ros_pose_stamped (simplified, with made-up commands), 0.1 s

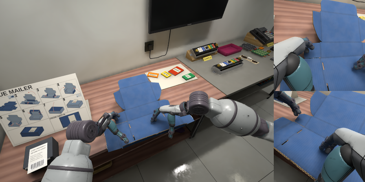R 591 -19 35, -18 37 -91, 97 21 -11, 115, tips 26 -13 152, 30 124 155, 7 121 153. L 651 182 73, -26 -63 -73, -96 6 29, 119, tips 21 41 132, 30 -156 134, 6 -157 134. Base. Camera 276 251 697, 67 -28 -69, -42 -91 -4
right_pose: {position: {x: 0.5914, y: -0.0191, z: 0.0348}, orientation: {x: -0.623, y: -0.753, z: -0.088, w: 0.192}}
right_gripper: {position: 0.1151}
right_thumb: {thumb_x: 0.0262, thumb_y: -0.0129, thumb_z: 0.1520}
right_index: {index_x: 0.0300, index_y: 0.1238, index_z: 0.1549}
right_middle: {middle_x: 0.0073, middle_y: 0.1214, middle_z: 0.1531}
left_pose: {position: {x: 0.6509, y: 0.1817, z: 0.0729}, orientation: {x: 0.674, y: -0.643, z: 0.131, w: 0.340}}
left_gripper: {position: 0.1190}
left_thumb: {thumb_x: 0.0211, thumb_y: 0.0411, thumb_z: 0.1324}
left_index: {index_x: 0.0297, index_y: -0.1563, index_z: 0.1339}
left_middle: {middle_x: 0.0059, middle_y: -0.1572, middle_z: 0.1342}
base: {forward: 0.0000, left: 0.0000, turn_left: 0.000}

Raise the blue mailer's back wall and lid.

right_pose: {position: {x: 0.5906, y: -0.0181, z: 0.0190}, orientation: {x: -0.619, y: -0.754, z: -0.078, w: 0.205}}
right_gripper: {position: 0.1005}
right_thumb: {thumb_x: 0.0217, thumb_y: -0.0074, thumb_z: 0.1532}
right_index: {index_x: 0.0300, index_y: 0.1231, index_z: 0.1550}
right_middle: {middle_x: 0.0059, middle_y: 0.1226, middle_z: 0.1544}
left_pose: {position: {x: 0.6908, y: 0.1960, z: 0.0714}, orientation: {x: 0.656, y: -0.657, z: 0.152, w: 0.339}}
left_thumb: {thumb_x: 0.0212, thumb_y: 0.0405, thumb_z: 0.1331}
left_index: {index_x: 0.0298, index_y: -0.1559, index_z: 0.1339}
left_middle: {middle_x: 0.0056, middle_y: -0.1565, middle_z: 0.1348}
